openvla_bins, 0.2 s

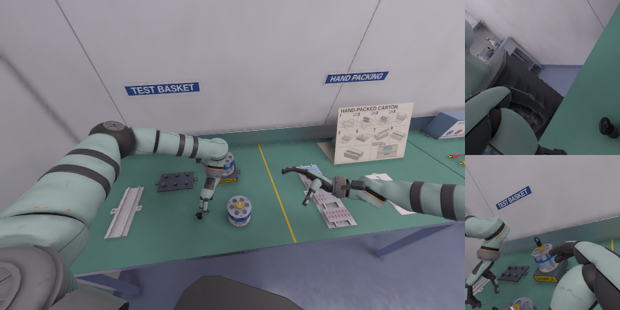R 191 101 497, -90 42 8, -25 -66 71, 81, tips 12 -24 95, 18 103 95, 3 104 97. L -89 181 575, -1 79 61, 23 -59 77, 42, tips 13 -12 104, 20 -67 105, 6 -67 105. Base. Camera 641, -2 -73 -69

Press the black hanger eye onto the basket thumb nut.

128 128 128 128 128 128 255 128 128 128 128 128 128 128 128 128 118 133 132 126 107 109 134 128 128 128 128 128 128 128 128 128 128 128 128
